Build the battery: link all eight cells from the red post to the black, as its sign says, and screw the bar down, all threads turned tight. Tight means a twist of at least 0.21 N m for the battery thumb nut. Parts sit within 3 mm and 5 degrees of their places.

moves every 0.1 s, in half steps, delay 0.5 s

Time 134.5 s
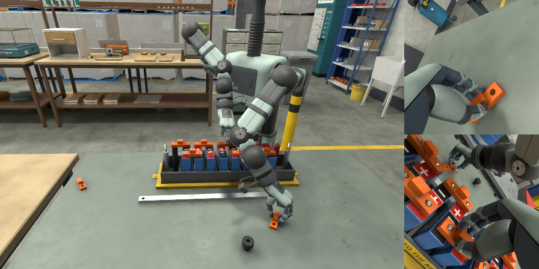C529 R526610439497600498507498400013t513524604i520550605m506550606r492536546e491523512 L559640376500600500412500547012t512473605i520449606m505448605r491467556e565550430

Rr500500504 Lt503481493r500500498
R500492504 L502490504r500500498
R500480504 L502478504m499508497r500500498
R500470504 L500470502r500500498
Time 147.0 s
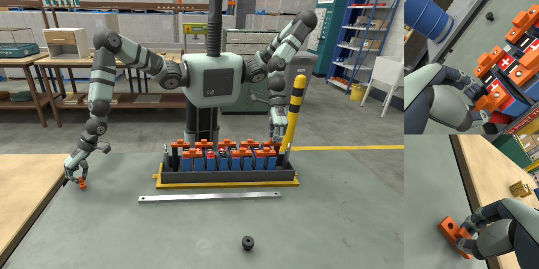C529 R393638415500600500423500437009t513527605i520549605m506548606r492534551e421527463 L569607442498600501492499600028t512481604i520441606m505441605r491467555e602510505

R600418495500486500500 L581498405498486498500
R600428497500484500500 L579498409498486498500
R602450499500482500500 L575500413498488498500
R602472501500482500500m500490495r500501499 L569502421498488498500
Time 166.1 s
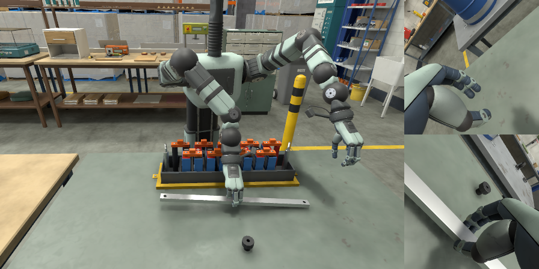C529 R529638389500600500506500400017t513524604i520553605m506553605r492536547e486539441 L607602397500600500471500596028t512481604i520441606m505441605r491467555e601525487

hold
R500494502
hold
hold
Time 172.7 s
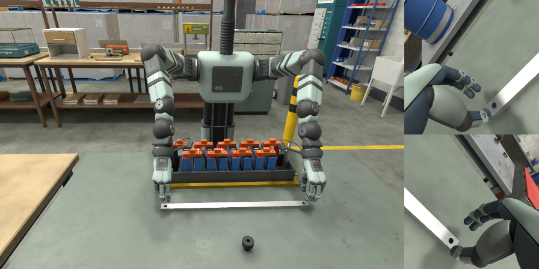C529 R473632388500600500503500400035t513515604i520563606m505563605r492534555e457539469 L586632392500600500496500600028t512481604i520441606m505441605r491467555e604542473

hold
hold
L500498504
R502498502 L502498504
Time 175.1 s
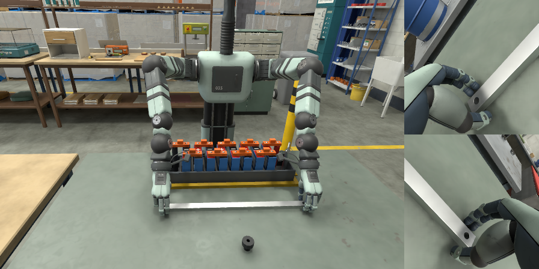C529 R473643387500600500504500400035t513515604i520563606m505563605r492534555e458549466 L586643392500600500497500600035t512484604i520436605m505437605r491467555e602550470

Rt500503501i500499500m500495500 Lt500495500m500505500
Rt500499500m500495500 Lt500500499i500500499m500503500
Rt500501499i500497499m500499499 Lt501491497i499505498m500503498r500500499
Rt500510497i499492498m500496498r500500499 Lt502482494i498509497m500506497r500500498
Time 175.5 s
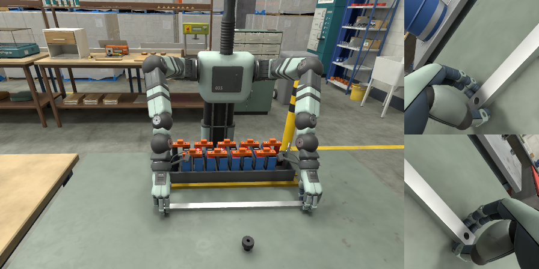C529 R473643387500600500504500400025t513520604i520557606m505558605r492534555e458549466 L586643392500600500497500600025t512480605i520443606m505442605r491467555e602550470

Rt501520494i499489496m500493496r500500497 Lt503476491i498512496m499509495r500500497
Rt502524492i498488496m499490496 Lt502477492
R500492502 L500492502r500500498
R500482502r500500498 L500482502m500509496r500500498
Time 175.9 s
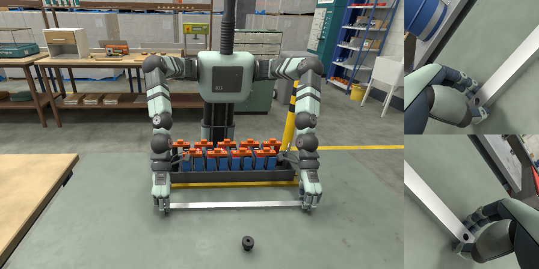C529 R473643387500600500504500400020t513520605i520554606m505553606r492534555e458549466 L586643392500600500497500600020t512478605i520446605m505446606r491467555e602550470

R500462504498500500500i498488496r500500498 L500462502r500500498
R500442506r500500498 L502442504
R500424512 L500424512r500499498
R498418524r500500498e484452524 L498418524e514450522
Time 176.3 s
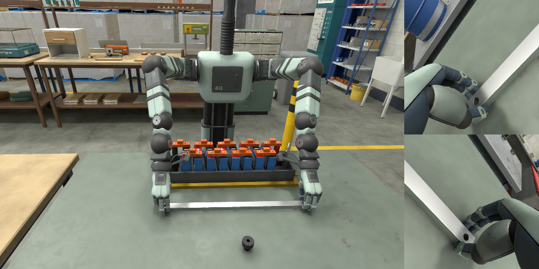C529 R473643387500600500504500400017t513522604i520552605m505552605r492534553e458549466 L586643392500600500497500600017t512476604i520447605m505447605r491467552e602550470

R496418540 L498418542
R495420562 L497420564r500499498
R495418580r500501498 L495418582
R493418592 L493418594500498500500
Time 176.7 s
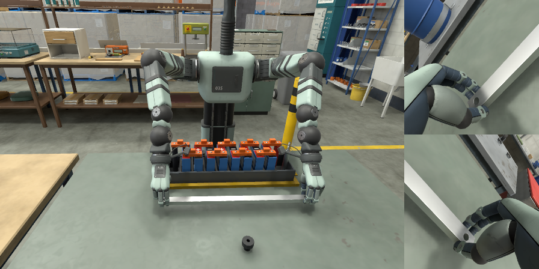C529 R473634387500600500504500400017t513523604i520552606m504552605r492534551e457544467 L586634392500600500497500600017t512476604i520447605m505447605r491467550e603545472

R493420598 L493420600
R493426598 L493426600
R493440590r500501499 L493440592
R495462576502498500500 L495462578
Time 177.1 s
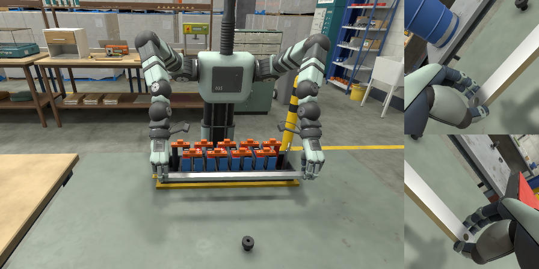C529 R472617397500600499504499400017t513523604i520552606m504552605r492534549e451529476 L585616402500600500497500600017t512476604i520447605m505447605r491465548e608530480

R496492556 L496492556
R498522532 L496522532
R500534514 L498534516
R500530504 L500528506
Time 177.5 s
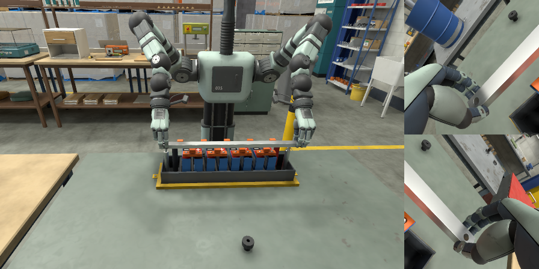C529 R471600418500600499504499400017t513523604i520552606m504552605r492535547e443515495 L584600424500600499496501600017t512476604i520447605m505447605r491465547e614514497

R500514504 L500516502
R500502506
hold
hold
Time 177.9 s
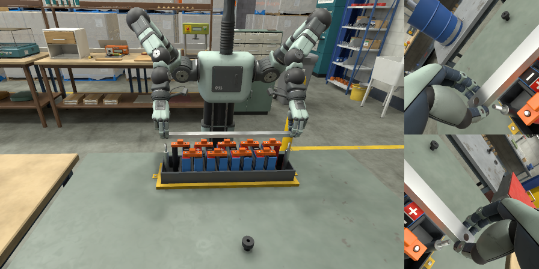C529 R470600428500600500505500400017t513523604i520552606m504552605r492536547e438512504 L583600434500600500496500600017t512476604i520447605m505447605r491465547e616510504

hold
hold
hold
R502498502 L502498502
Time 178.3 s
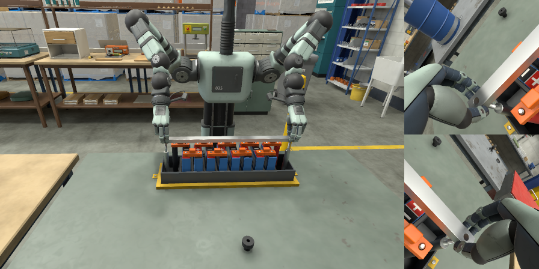C529 R470604428500600500505500400017t513523604i520552606m504552605r492536547e437513502 L583603434500600500496500600017t512476604i520447605m505447605r491465547e616511502

L502498502
hold
R500498502
hold
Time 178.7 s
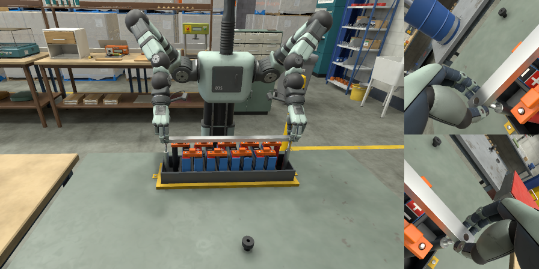C529 R470604428500600500505500400017t513523604i520552606m504552605r492536547e437513502 L583603434500600500496500600017t512476604i520447605m505447605r491465547e616511502

L500500502
R500502502 L500504502
R500506502 L500508504
R500508502 L500510504
R502508502 L502510502
R502508502 L502508502
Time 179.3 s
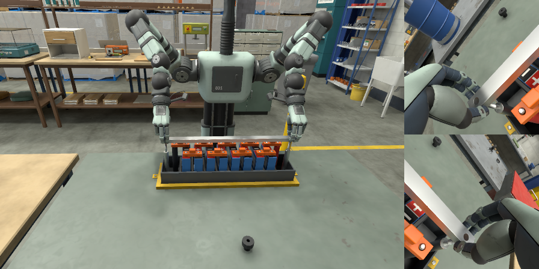C529 R470604428500600500505500400017t513523604i520552606m504552605r492536547e438513502 L583603434500600500496500600017t512476604i520447605m505447605r491465547e617511502

R500506502 L500506502
R500502504 L500504504
hold
Ri498487495
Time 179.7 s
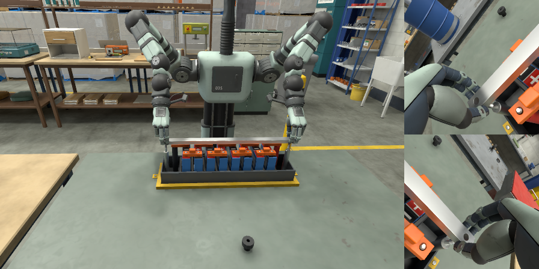C529 R470605428500600500505500400017t513523604i520552606m504552605r492536547e438514501 L583605434500600500496500600017t512476604i520447605m505447605r491465547e616512501

hold
hold
hold
L500496504
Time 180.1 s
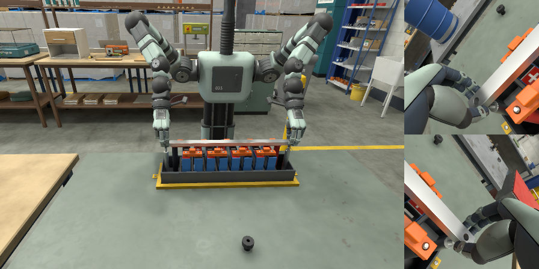C529 R470607428500600500505500400017t513523604i520552606m504552605r492536547e438515500 L583607434500600500496500600017t512476604i520447605m505447605r491465547e616513500

R500496504 Le508506498
L500496504
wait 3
R500510502 L500510502
R500520504 L500520502
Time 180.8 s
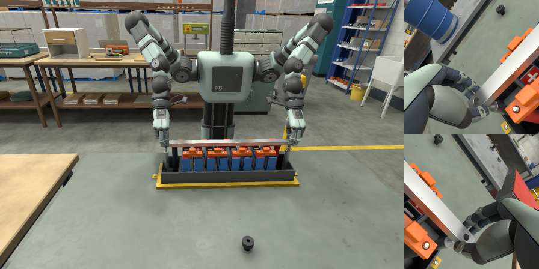C529 R470607428500600500505500400017t513523604i520552605m504552605r492536547e437515500 L583607434500600500496500600017t512476604i520447605m505447605r491465547e617513500

R500526502 L500526502
R500524502e496518480 L502524502
R502518504 L502518504
R500510504 L500510504
hold
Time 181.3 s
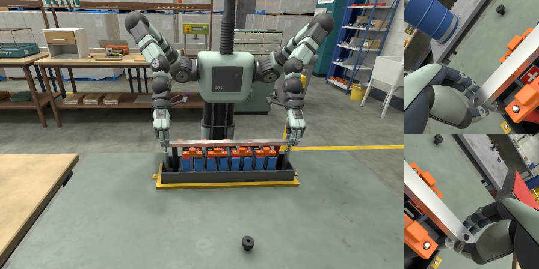C529 R470608428500600500505500400017t513523604i520552605m504552605r492536547e437515499 L583608434500600500496500600017t512476604i520447605m505447605r491465547e617514499

L500500504
hold
hold
R502500502t501511497i499493498m500495498 L502502502t501489497i499506498m500505498
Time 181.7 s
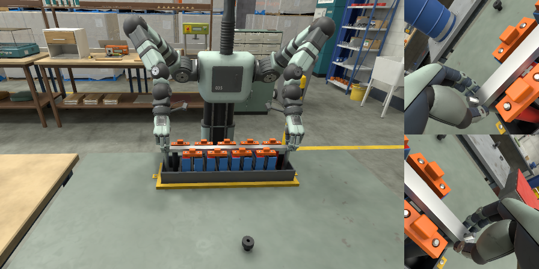C529 R470614428500600500505500400017t513523604i520552605m504552605r492536547e437518496 L583614434500600500496500600017t512476604i520447605m505447605r491465547e617516496

Rt500501500i500500501m500499500 Lt500499500i500501500m500501500
Rt500499500i500501500m500501500 Lt500501500i500499500m500499500
Li500499500
Rt500500499i500501499m500501500 Lt500500499i500499500m500499500
R500498502t500499500m500501500 L500498502t500501500i500499500m500499500
R500486502t500496500i500506500m500506500 L500486502t500504500i500495500m500495500
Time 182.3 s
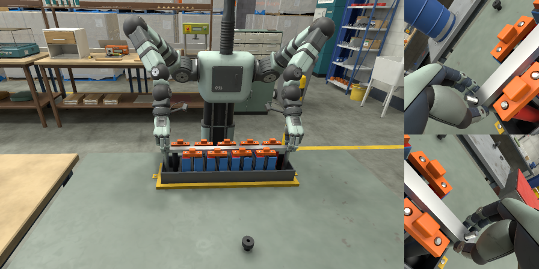C529 R470614428500600500505500400017t512522604i520552606m504552605r492536547e437518496 L583614434500600500496500600017t512476604i520447605m505446605r491465547e617517495

R500472502t500494500i500508500m500508500r500499504 L500472502t500506500i500494500m500494500r500501504
R500456504t500496500r500499505 L500454504t500504500r500502505
R500446504t500499500m501503500r500500506 L500444504r500502505
R502458504t500501501r500499505 L502456504t501500500r500500504
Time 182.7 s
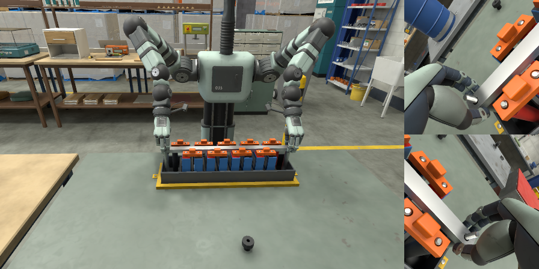C529 R470614428500600500505500400021t512520604i520553605m504553605r492536547e437518496 L583615434500600500496500600021t512478604i520445605m505445605r491465547e617517495

R502476502r500499504 L500474502r500500503
R500490500t500502500 L500488500500500502500
hold
hold
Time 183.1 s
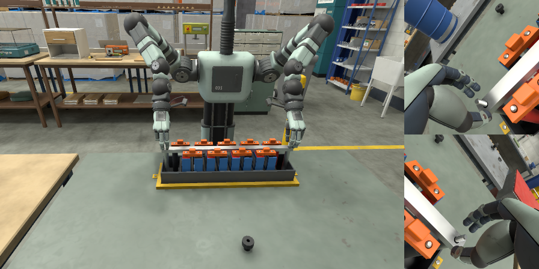C529 R470607428500600500505500400033t512515604i520561605m505561605r492535550e437516499 L583607434500600500496500600031t512483604i520439605m505439605r491466551e617514499

hold
hold
B501501493
B503504480
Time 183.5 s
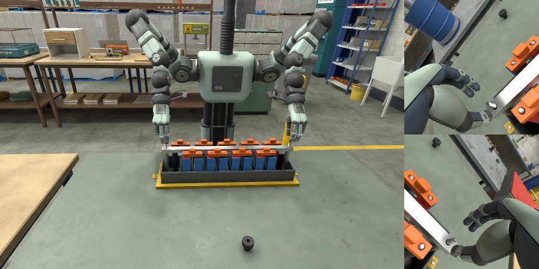C529 R470603428500600500505500400032t512517605i520562605m505561605r492534555e437513502 L583602435499600500496500600032t513483604i520439605m505439605r491467555e617511503

B505506465
B508508452
B509510443
B510512435
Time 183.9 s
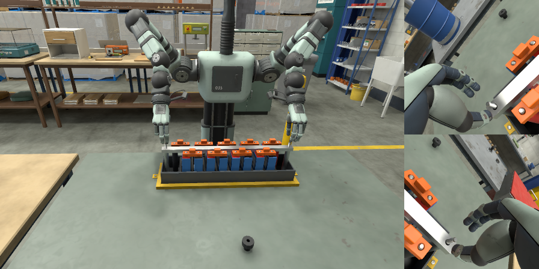C529 R470603429500600500505500400031t512518604i520562605m505561605r492534555e437513502 L583602435499600500496500600032t513483604i520439605m505439605r491467555e618511503

B511512431
B512512428
B511512430
B510511435
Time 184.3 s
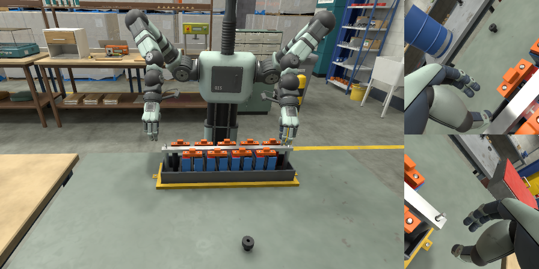C529 R458603434500600500493500400031t512518604i520562605m505561605r492534555e435513509 L571602426499600500508500600032t513483604i520439605m505439605r491467555e614511492

B509510443
B508508453
B506506465
B503503478
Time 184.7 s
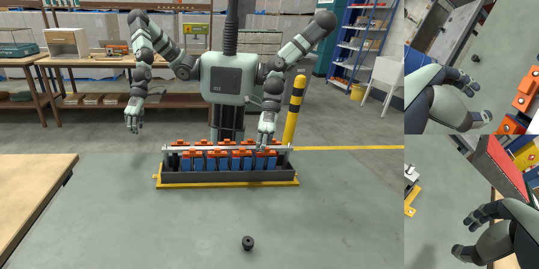C529 R439603447500600500472500404031t512518604i520562605m505561605r492534555e433513526 L548602416499600500529500596032t513483604i520439605m505439605r491467555e605511471

hold
hold
hold
hold
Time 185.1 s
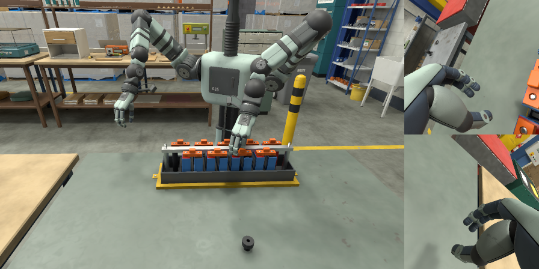C529 R427603460500600500456500410031t512518604i520562605m505561605r492534555e434513540 L529602411499600500545500590032t513483604i520439605m505439605r491467555e593511455

hold
hold
hold
hold
